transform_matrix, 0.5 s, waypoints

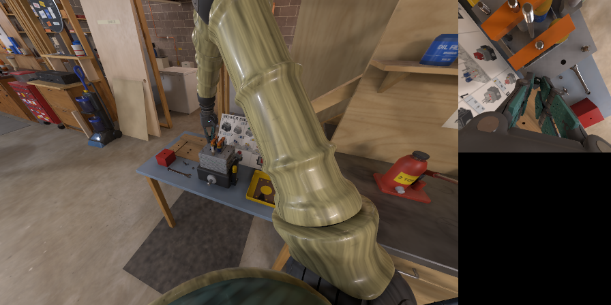R 797 -342 218, 0 0 -100, 27 96 0, 15. Base. Head -32 38. Camera 123 -45 683, 67 -42 -62, -53 -85 0
matrix: -0.962 0.272 0.000 0.797 0.272 0.962 -0.002 -0.342 -0.001 -0.002 -1.000 0.218; gripper: 0.015
base: 0.000 0.000 0.000
head: -0.560 0.663

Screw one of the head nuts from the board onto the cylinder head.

matrix: -0.620 -0.784 0.008 0.794 -0.784 0.620 -0.002 -0.327 -0.004 -0.007 -1.000 0.218; gripper: 0.022
head: -0.557 0.662
